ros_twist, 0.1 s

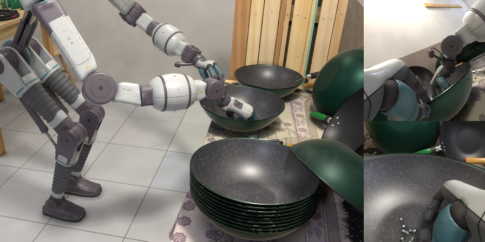R 844 52 556, 4 44 -90, 99 -13 -2, 7, tips 24 39 133, 26 78 136, 9 54 93. L 699 195 656, 49 -47 -74, -54 51 -67, 0, tips 23 -54 151, 30 -71 153, 6 -72 153. Base. Camera 923 -1478 1347, -20 87 -46, 97 23 2

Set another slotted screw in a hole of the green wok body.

right_twist: {linear: {x: 0.000, y: 0.000, z: 0.000}, angular: {x: 0.00, y: 0.00, z: 0.00}}
right_gripper: {position: 0.007}
right_thumb: {thumb_x: 0.000, thumb_y: 0.000, thumb_z: 0.000}
right_index: {index_x: 0.000, index_y: 0.000, index_z: 0.000}
right_middle: {middle_x: 0.000, middle_y: 0.000, middle_z: 0.000}
left_twist: {linear: {x: 0.000, y: 0.000, z: 0.000}, angular: {x: 0.00, y: 0.00, z: 0.00}}
left_gripper: {position: 0.000}
left_thumb: {thumb_x: 0.000, thumb_y: 0.000, thumb_z: 0.000}
left_index: {index_x: 0.000, index_y: 0.000, index_z: 0.000}
left_middle: {middle_x: 0.000, middle_y: 0.000, middle_z: 0.000}
cmd_vel: {linear: {x: 0.000, y: 0.000}, angular: {z: 0.00}}
